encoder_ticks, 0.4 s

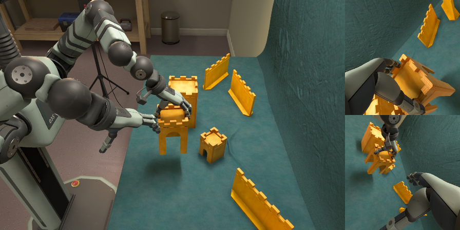R joints 160 49 55 97 65 -40 -73, 459 -240 380, -1 1 -100, 77 64 0, 81, tips 13 -26 94, 18 104 95, 3 105 96, -10 106 92. L joints 136 -1 61 84 66 -15 0, 540 -8 250, -6 -1 -100, -99 -12 6, 81, tips 13 14 101, 18 -94 101, 4 -93 102, -10 -92 101. Torso joints 643. Camera 601 -641 822, -7 74 -66, 100 8 -1
3865,2611,2672,3148,2785,1588,1223,81,13,-26,94,18,104,95,3,105,96,-10,106,92,3593,2035,2748,2999,2805,1879,2048,81,13,14,101,18,-94,101,4,-93,102,-10,-92,101,643

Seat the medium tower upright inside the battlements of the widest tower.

3865,2612,2672,3149,2785,1589,1222,81,13,-26,94,18,104,95,3,106,95,-11,106,92,3678,2144,2730,2974,2838,1802,1875,80,10,-1,104,17,-80,105,4,-88,104,-9,-87,103,643
